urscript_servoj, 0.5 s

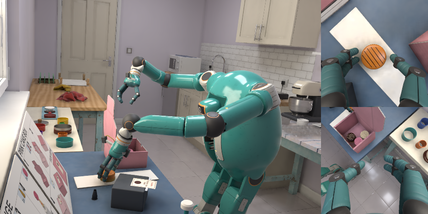R joints 51 73 -19 106 93 -80 79, 500 -272 238, 35 42 -84, 77 -64 0, 44, tips 0 -31 146, 12 30 147, -12 30 147. L joints 75 36 -58 55 -104 66 -100, 661 159 34, 28 -22 -93, -63 -77 -1, 72, tips 0 45 146, 12 -44 147, -12 -44 147. Torso joints 480. Base. Camera 894 1283 560, -35 -91 -21, -94 34 9
servoj([0.8950, 1.2820, -0.3375, 1.8530, 1.6316, -1.3948, 1.3829]) # right
rq_move(167) # right
set_thumb([0.000, -0.031, 0.146]) # right
set_index([0.012, 0.030, 0.147]) # right
set_middle([-0.012, 0.030, 0.147]) # right
servoj([1.3038, 0.6344, -1.0047, 0.9577, -1.8234, 1.1501, -1.7389]) # left
rq_move(109) # left
set_thumb([0.000, 0.045, 0.146]) # left
set_index([0.012, -0.044, 0.147]) # left
set_middle([-0.012, -0.044, 0.147]) # left
set_torso([0.480])
set_base([0.000, 0.000, 0.0000])

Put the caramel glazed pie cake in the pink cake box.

rq_move(147) # left
set_thumb([0.000, 0.036, 0.146]) # left
set_index([0.012, -0.035, 0.147]) # left
set_middle([-0.012, -0.035, 0.147]) # left
set_base([0.000, 0.000, 0.0002])
